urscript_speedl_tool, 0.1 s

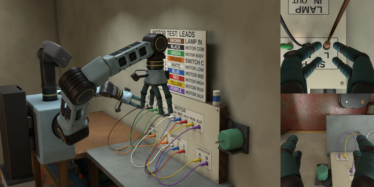R 46 307 1248, 0 100 0, -47 0 88, 112, tips 19 -66 131, 19 66 131, -19 66 131, -19 -66 131. L -12 458 1933, 78 47 41, -47 0 88, 22, tips 18 19 131, 19 -19 131, -19 -19 131, -19 19 131. Base. Camera 691, -1 20 98, 100 3 0

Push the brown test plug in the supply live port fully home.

speedl(in_tool([0.000, 0.000, 0.000, 0.00, 0.00, 0.00]), a=5) # right
rq_move(0) # right
set_thumb([0.000, 0.000, 0.000]) # right
set_index([0.000, 0.000, 0.000]) # right
set_middle([0.000, 0.000, 0.000]) # right
set_ring([0.000, 0.000, 0.000]) # right
speedl(in_tool([0.005, -0.006, 0.005, 0.06, -0.09, 0.07]), a=5) # left
rq_move(205) # left
set_thumb([0.000, 0.000, 0.000]) # left
set_index([0.000, 0.000, 0.000]) # left
set_middle([0.000, 0.000, 0.000]) # left
set_ring([0.000, 0.000, 0.000]) # left
set_base([0.000, 0.000, 0.00])
